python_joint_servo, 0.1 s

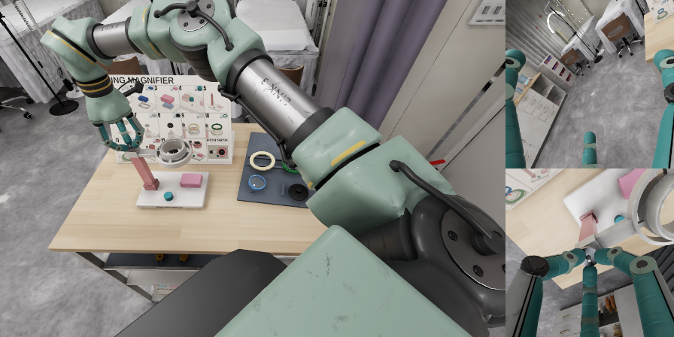R joints 105 7 -119 53 -89 94 21, 630 -82 1015, -1 0 -100, -98 18 1, 13, tips 0 -14 146, 12 7 146, -12 7 146. L joints -39 28 82 132 -85 71 -156, 259 476 1121, 96 -27 -10, -28 -94 -19, 142, tips 0 82 147, 71 -41 147, -71 -41 147. Torso joints 387. Base. Head -40 49. Camera 84 -48 1419, 50 -42 -75, -64 -77 0
right.servo_j([1.838, 0.123, -2.085, 0.917, -1.550, 1.648, 0.362])
right.gripper.move(0.013)
right.move_thumb(0.000, -0.014, 0.146)
right.move_index(0.012, 0.007, 0.146)
right.move_middle(-0.012, 0.007, 0.146)
left.servo_j([-0.688, 0.494, 1.438, 2.296, -1.479, 1.245, -2.730])
left.gripper.move(0.142)
left.move_thumb(0.000, 0.082, 0.147)
left.move_index(0.071, -0.041, 0.147)
left.move_middle(-0.071, -0.041, 0.147)
torso.move(0.387)
base.move(0.000, 0.000, 0.000)
head.move(-0.697, 0.851)

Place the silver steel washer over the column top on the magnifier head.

right.servo_j([1.832, 0.123, -2.085, 0.915, -1.552, 1.642, 0.364])
right.gripper.move(0.000)
right.move_thumb(0.000, -0.011, 0.145)
right.move_index(0.008, 0.005, 0.144)
right.move_middle(-0.008, 0.005, 0.144)
